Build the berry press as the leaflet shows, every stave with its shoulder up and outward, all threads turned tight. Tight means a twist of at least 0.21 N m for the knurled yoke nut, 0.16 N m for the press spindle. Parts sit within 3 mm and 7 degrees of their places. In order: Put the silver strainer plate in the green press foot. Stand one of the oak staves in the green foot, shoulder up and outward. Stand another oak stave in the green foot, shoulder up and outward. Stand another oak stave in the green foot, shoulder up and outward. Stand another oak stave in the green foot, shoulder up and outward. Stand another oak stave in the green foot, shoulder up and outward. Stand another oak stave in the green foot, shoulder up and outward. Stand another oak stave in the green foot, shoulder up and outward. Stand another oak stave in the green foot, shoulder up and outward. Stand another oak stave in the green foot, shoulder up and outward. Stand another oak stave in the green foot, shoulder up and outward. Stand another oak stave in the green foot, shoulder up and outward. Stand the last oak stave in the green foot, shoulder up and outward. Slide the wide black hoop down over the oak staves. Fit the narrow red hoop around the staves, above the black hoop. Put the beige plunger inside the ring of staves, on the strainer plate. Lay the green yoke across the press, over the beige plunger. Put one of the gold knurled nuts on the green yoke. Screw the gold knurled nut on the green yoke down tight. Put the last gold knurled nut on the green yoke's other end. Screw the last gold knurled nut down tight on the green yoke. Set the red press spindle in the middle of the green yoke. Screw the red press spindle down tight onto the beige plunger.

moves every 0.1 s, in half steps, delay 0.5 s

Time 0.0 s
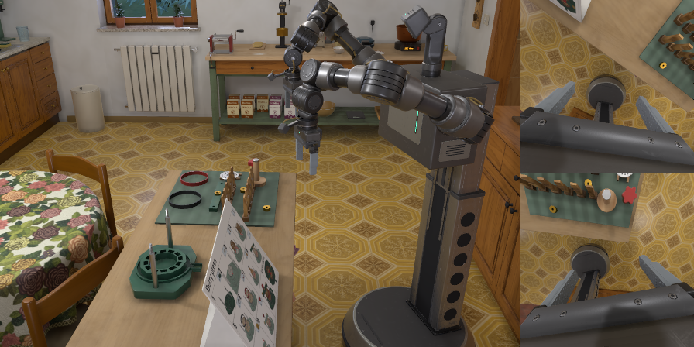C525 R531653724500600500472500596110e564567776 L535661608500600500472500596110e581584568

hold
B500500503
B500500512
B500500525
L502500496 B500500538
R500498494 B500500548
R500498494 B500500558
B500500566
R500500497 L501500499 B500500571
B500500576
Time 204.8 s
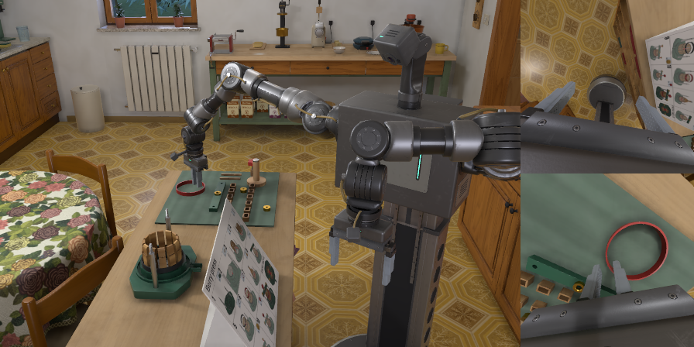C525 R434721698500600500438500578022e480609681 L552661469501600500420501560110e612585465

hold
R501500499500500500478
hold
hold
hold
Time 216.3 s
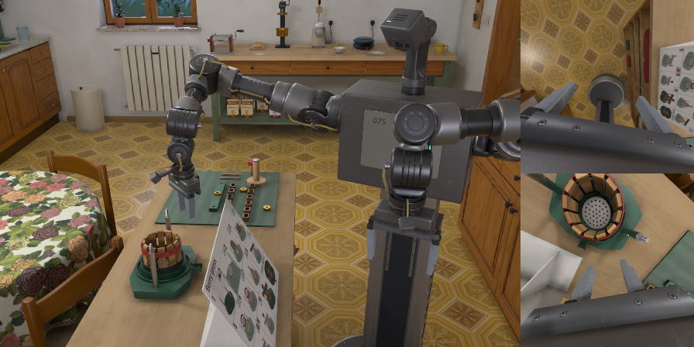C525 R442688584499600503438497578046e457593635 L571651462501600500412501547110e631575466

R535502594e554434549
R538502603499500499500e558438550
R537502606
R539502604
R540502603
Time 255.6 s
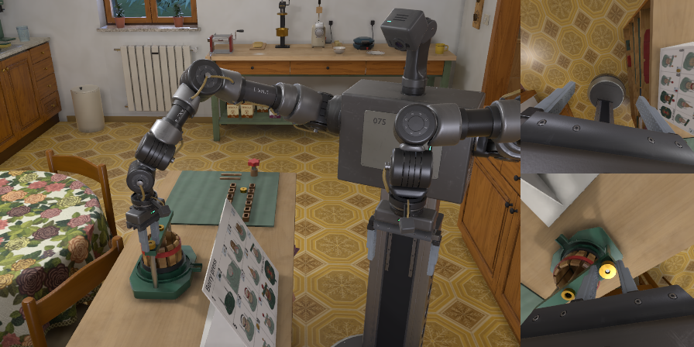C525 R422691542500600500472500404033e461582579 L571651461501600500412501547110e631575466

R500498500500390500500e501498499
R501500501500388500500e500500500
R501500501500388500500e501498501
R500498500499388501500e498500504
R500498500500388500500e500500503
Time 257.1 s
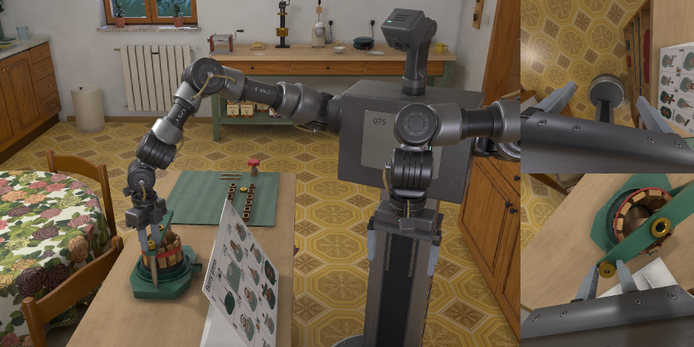C525 R422691542500600500535500594033e463581577 L571651461501600500412501547110e631575466

hold
hold
hold
hold
R501498501500524500500
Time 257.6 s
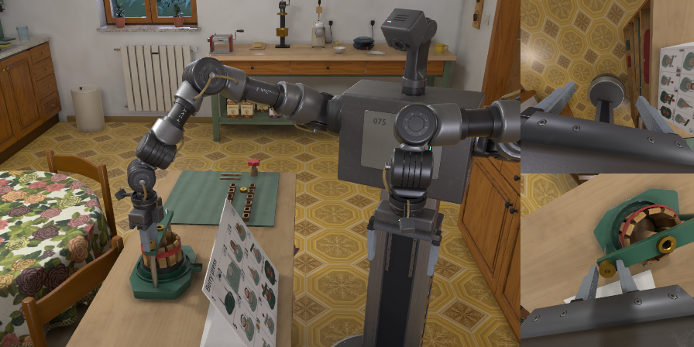C525 R422691542500600500525500597033e463581577 L571651461501600500412501547110e631575466

R501498501500568500500e487512519
R500498500500598500500
R500498500500608500500
R500500500500612500500
R500500500500610500500
R500498500500610500500
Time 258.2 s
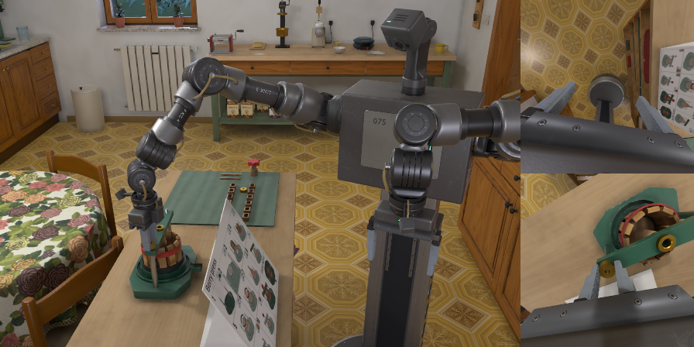C525 R422691542500600500531500595026e463581577 L571651461501600500412501547110e631575466

R500498500500610500500
R500498500500612500500e486524520
R500498500500612500500
R500498500500612500500
R500498500500610500500
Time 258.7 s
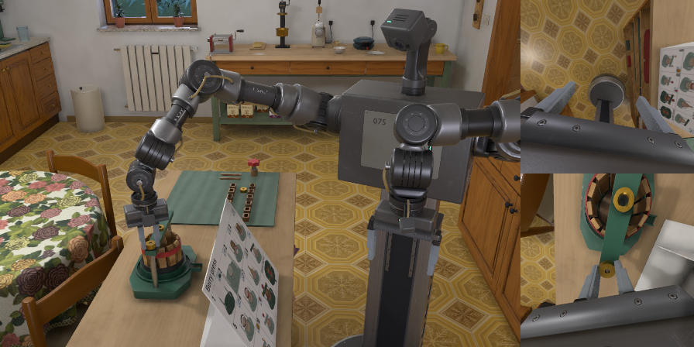C525 R422691542500600500598500518026e459586583 L571651461501600500412501547110e631575466

R500498500500610500500
R500498500500612500500
R500498500500612500500e500502503
R500498500500610500500
R499498501500610500500e501496499
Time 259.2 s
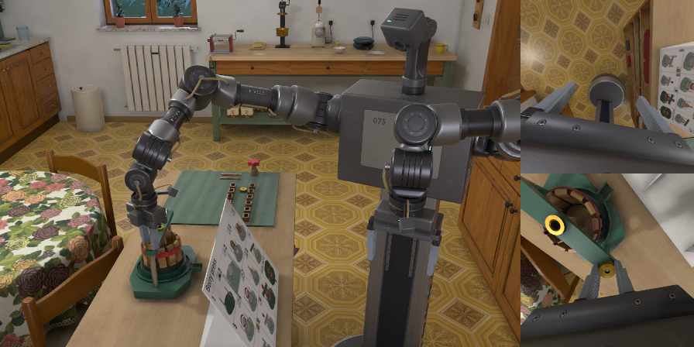C525 R422691542500600500566500425026e456592587 L571651461501600500412501547110e631575466

R499498501500612500500
R499498501500612500500e500498497
R499498501500610500500e502494496
R499498501500612500500
R499498501500612500500e500500500
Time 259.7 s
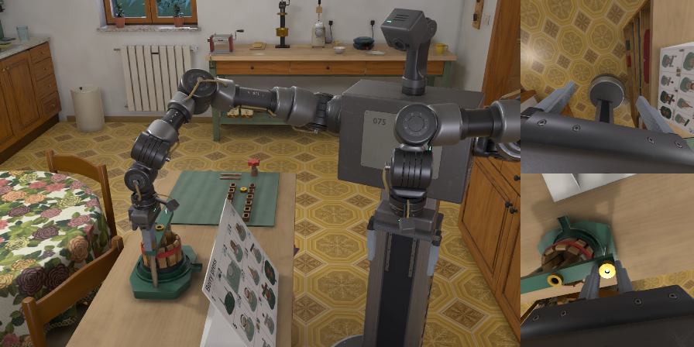C525 R422691542500600500471500404026e455593588 L571651461501600500412501547110e631575466

R499498501500610500500e502496496
R500498503500610500500e502494496
R500498503500610500500
R501498501501610499500e500500497
R501498501501612499500
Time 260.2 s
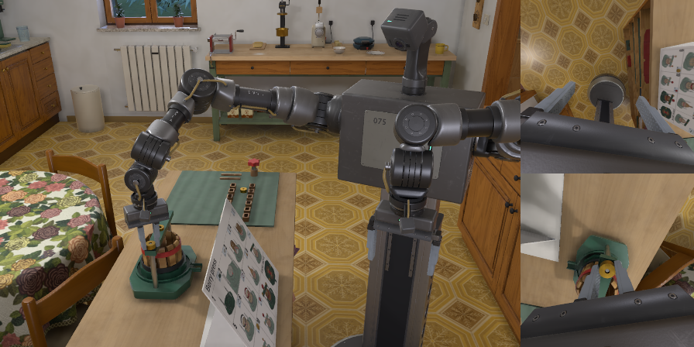C525 R422691542500600500403500476026e455593589 L571651461501600500412501547110e631575466

R501498501500612500500
R501498501500588500500
R501498501500542500500
hold
R501498501500500500500
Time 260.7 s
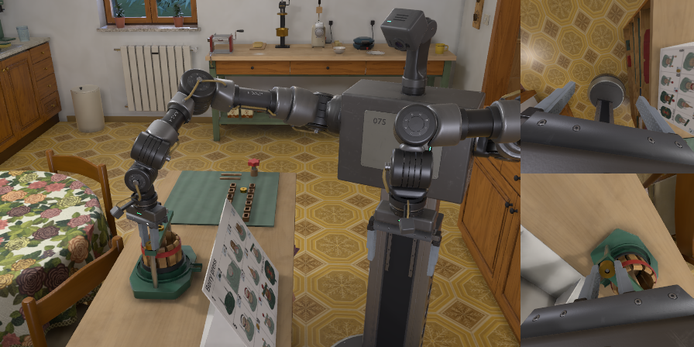C525 R422691542500600500428500570026e455594588 L571651461501600500412501547110e631575466

hold
R501498501500500500510
R501498501500500500507
hold
hold
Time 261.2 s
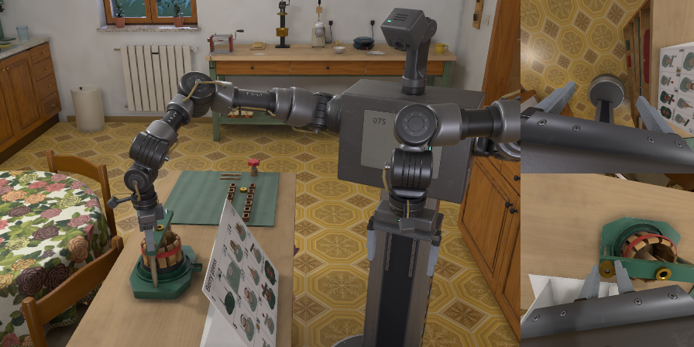C525 R422691542500600500471500596026e454596590 L571651461501600500412501547110e631575466

R500500500500476500500
R499500499500432500500
R500500497500400500500
R501500499500388500500
R501498501500388500500
R501498501500388500500
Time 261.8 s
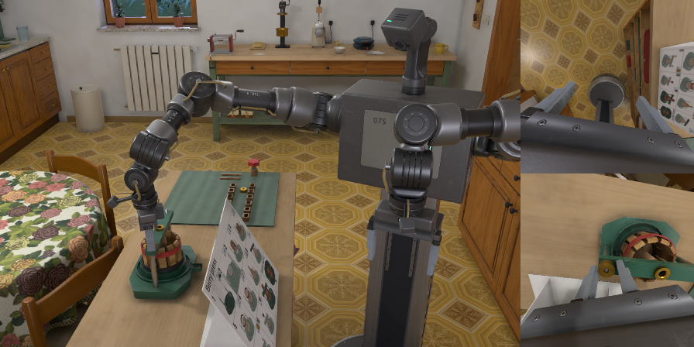C525 R422691542500600500469500595033e455595590 L571651461501600500412501547110e631575466

R500500500500388500500
R500500500500390500500
R500500500499388501500
R500498500499388501500
R501498501500388500500
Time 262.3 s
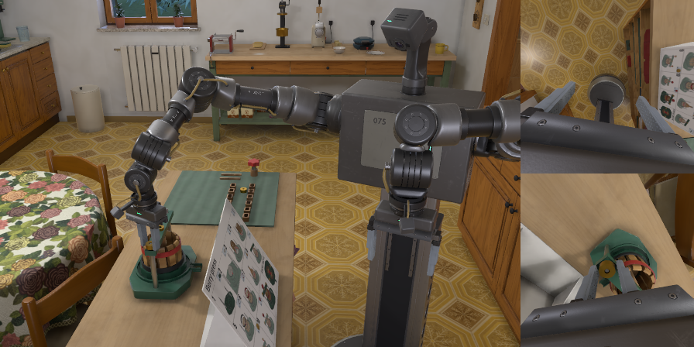C525 R422691542500600500405500532033e457590586 L571651461501600500412501547110e631575466

R500498500500390500500
R501500499500390500500
R500500500500388500500
R501500501500388500500e508492491
R500498500499390501500e501498499
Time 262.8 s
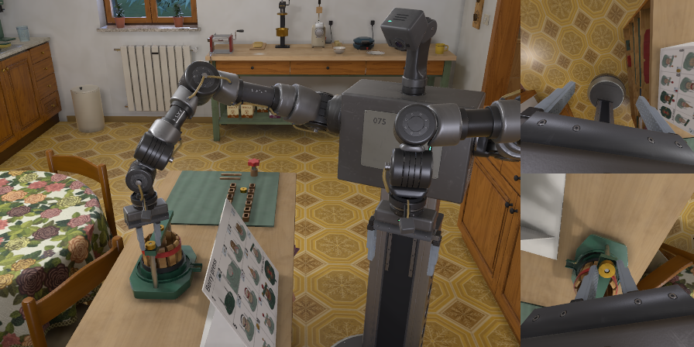C525 R422691542500600500424500436033e459585582 L571651461501600500412501547110e631575466

R500500500499390501500e500500503
R500500500500388500500e500500500
R501500501500388500500e499502501
R500498500500388500500e500500503
R500500500500388500500e501498501
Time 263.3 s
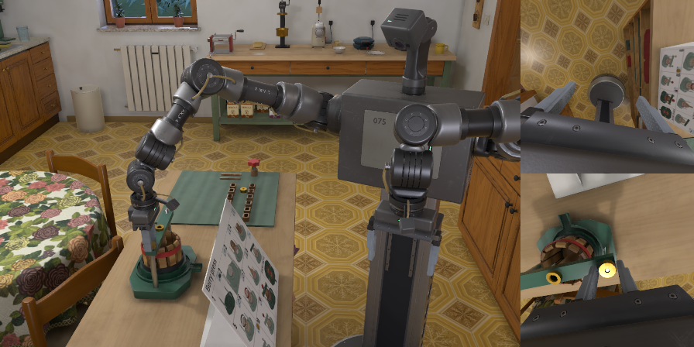C525 R422691542500600500515500401033e462582579 L571651461501600500412501547110e631575466

R500500500500388500500e501498499
R500500500500388500500e501498499
R500500500500390500500e500500503
R500498500500390500500e498500504
R501500501500388500500e500498500
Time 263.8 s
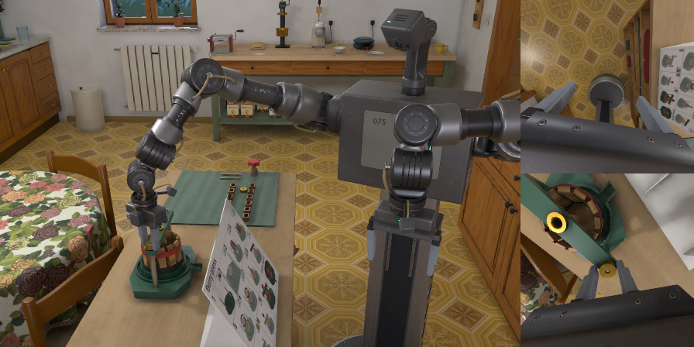C525 R422691542500600500593500462033e462582579 L571651461501600500412501547110e631575466

R500500500500388500500e501498499
R501500499500388500500
R501498499500414500500
R500498500500456500500
hold
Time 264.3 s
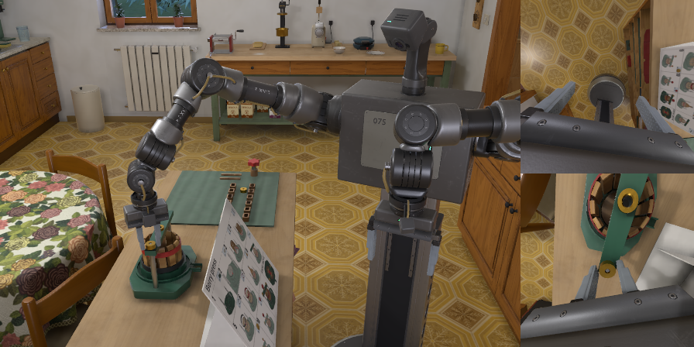C525 R422691542500600500581500559033e462582579 L571651461501600500412501547110e631575466

hold
R500500500500502500484
hold
R501498499500500500500
hold
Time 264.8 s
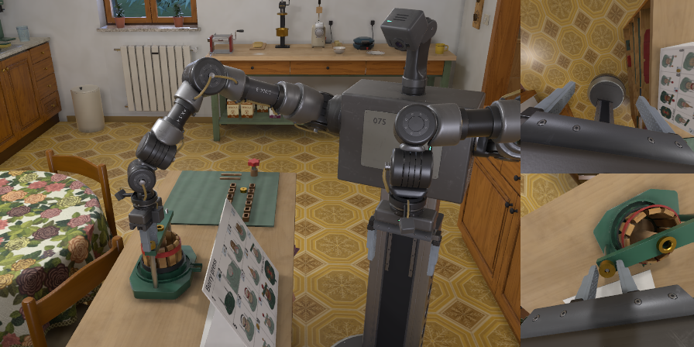C525 R422691542500600500522500598033e463581576 L571651461501600500412501547110e631575466

R501498501
hold
R501498501500524500500
R501498501500568500500
R503500500500600500500
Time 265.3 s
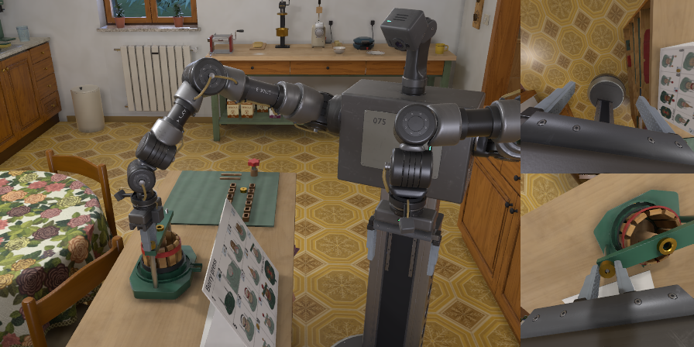C525 R422691542500600500523500597026e463581576 L571651461501600500412501547110e631575466

R501500499500610500500e484520525
R501500499500610500500
R500498500500610500500
R500498500500610500500
R500498500500612500500
R500500500500612500500
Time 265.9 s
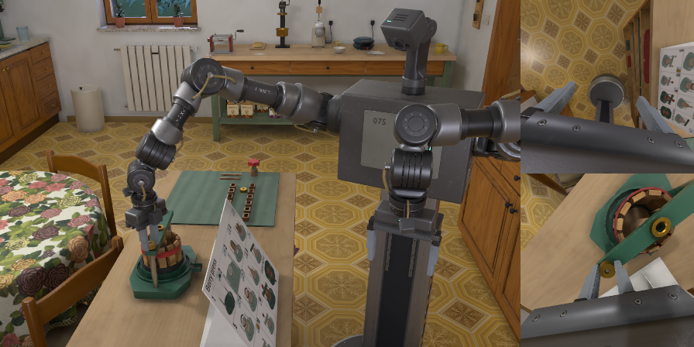C525 R422691542500600500569500573026e461583580 L571651461501600500412501547110e631575466

R500500500500612500500
R500500500500610500500e489524518
R500500500500610500500
R499500499500612500500
R500500500500612500500
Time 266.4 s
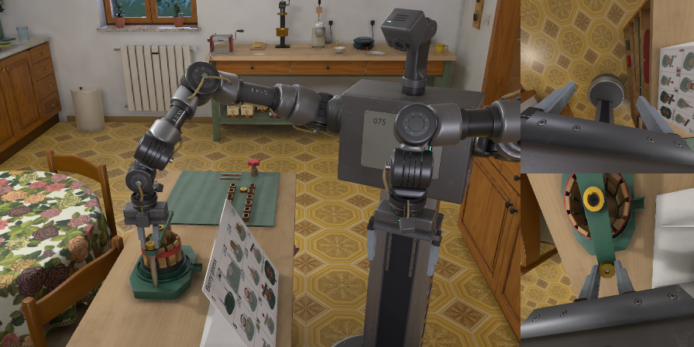C525 R422691542500600500598500479026e458588585 L571651461501600500412501547110e631575466

R499500501500612500500e497506503
R499500501500610500500e500498497
R499500501500610500500e503492497
R499498501500612500500
R499498501500612500500e499502499
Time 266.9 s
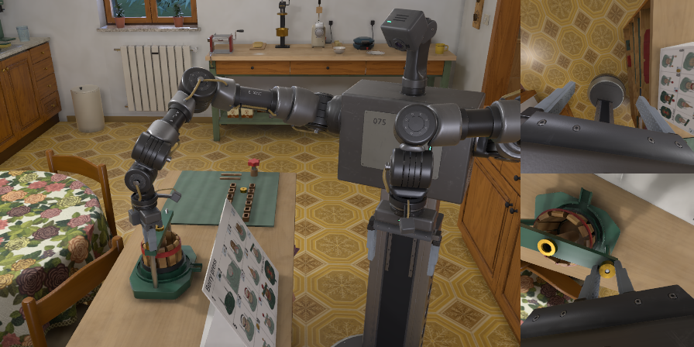C525 R422691542500600500533500406026e455594588 L571651461501600500412501547110e631575466

R499498501500610500500e500498497
R499498501500612500500e502496496
R499500501500610500500
R500500503501612499500e501498499
R500500503501610499500
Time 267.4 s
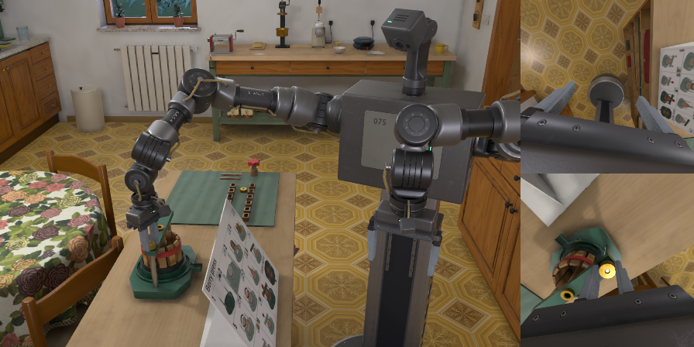C525 R422691542500600500437500422026e455593589 L571651461501600500412501547110e631575466

R500500503500612500500e500500500
R500500503500612500500e501496499
R501500501500610500500
R501498501500610500500
R501498501500588500500
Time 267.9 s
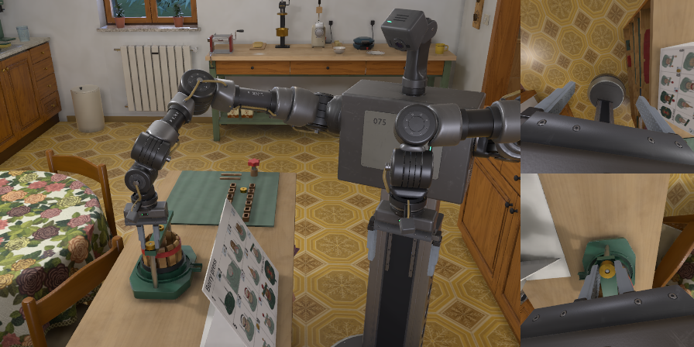C525 R422691542500600500401500514026e455593588 L571651461501600500412501547110e631575466

R501498501500544500500
hold
hold
hold
R501498501500498500510
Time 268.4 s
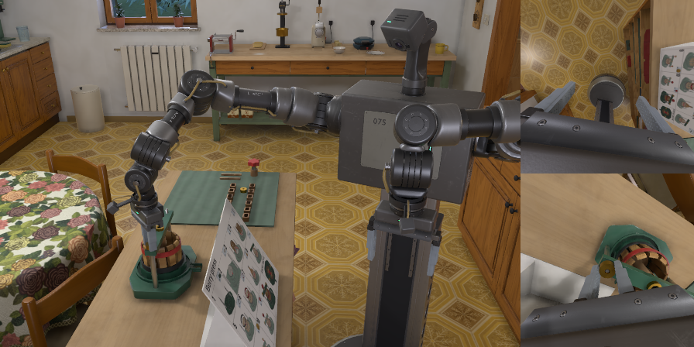C525 R422691542500600500459500591026e455595589 L571651461501600500412501547110e631575466

R501498501500500500507
hold
hold
R500500500499474499500
R500500500500430500500
R501500499500400500500
